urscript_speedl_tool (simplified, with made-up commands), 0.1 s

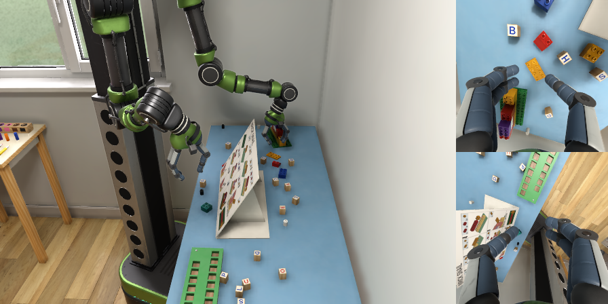R -132 605 878, 1 100 0, -90 1 -43, 43, tips 0 -31 145, 12 30 147, -12 30 147. L 193 851 1463, 11 99 -2, -98 10 -18, 42, tips 0 30 146, 12 -29 147, -12 -29 147. Base. Camera 1693, -2 53 85, 100 3 0

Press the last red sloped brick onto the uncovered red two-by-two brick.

right: speedl(in_tool([0.000, 0.000, 0.000, 0.00, 0.00, 0.00]), a=5)
right: rq_move(165)
right: set_thumb([0.000, 0.000, 0.000])
right: set_index([0.000, 0.000, 0.000])
right: set_middle([0.000, 0.000, 0.000])
left: speedl(in_tool([0.104, -0.009, 0.016, -0.02, 0.01, 0.84]), a=5)
left: rq_move(170)
left: set_thumb([0.000, 0.000, 0.000])
left: set_index([0.000, 0.000, 0.000])
left: set_middle([0.000, 0.000, 0.000])
set_base([0.000, 0.000, 0.00])
